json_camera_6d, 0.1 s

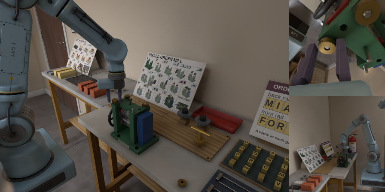R -109 10 774, 0 90 43, 98 -9 19, 32. Base. Camera 1369, -1 -91 -42
{"arm": {"position": [-0.109, 0.010, 0.774], "rotation": [-0.212, -0.417, 0.884, 0.977, -0.091, 0.191], "gripper": 0.032}, "base": [0.000, 0.000, 0.000]}

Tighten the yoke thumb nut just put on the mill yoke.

{"arm": {"position": [-0.112, 0.008, 0.779], "rotation": [-0.617, -0.336, 0.711, 0.787, -0.268, 0.556], "gripper": 0.032}, "base": [0.000, 0.000, 0.000]}
